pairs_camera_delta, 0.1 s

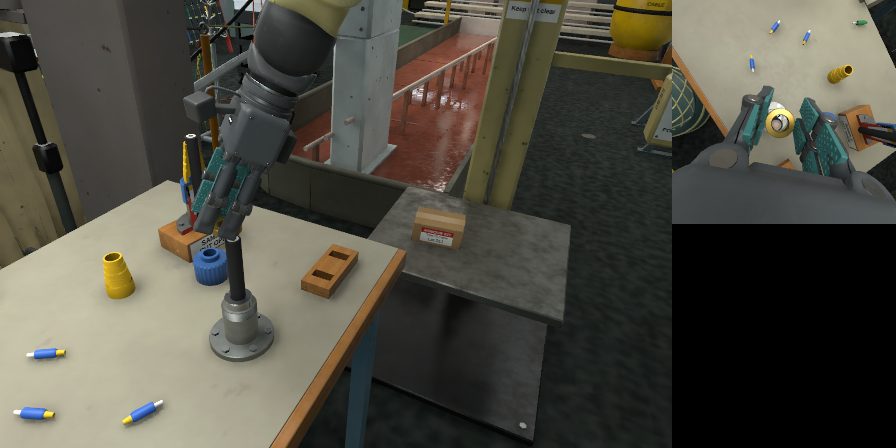R -149 -14 564, -46 82 36, -31 -52 79, 37. Camera 513, 4 -85 -53

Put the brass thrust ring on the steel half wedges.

position x=+5 y=+0 z=+0 rotation rx=-0.1 ry=+0.5 rz=-0.1 grip=-10
